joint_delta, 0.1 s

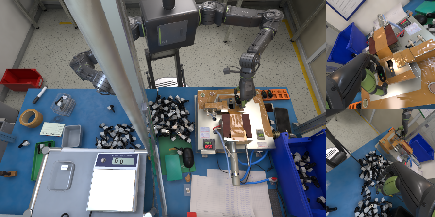R joints 86 59 -58 94 113 -100 -42, 429 -280 236, -4 -14 -99, 10 98 -15, 6, tips 15 32 125, 16 62 126, 6 44 74, -10 41 66, -22 39 60. L joints 102 59 -98 109 70 -67 51, 519 246 142, -4 1 -100, -100 7 4, 40, tips 15 -9 117, 15 -84 118, 6 -44 74, -10 -40 66, -21 -39 59. Torso joints 445. Base. Camera 858 -214 1014, -41 7 -91, 24 97 -3

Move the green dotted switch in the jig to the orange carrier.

R500500500500500500500501t500500500i500500500m500500500r500500499l500500500 L500500500500500500500493t500495492i500504492m500500500r500500500l500500500 B500500500
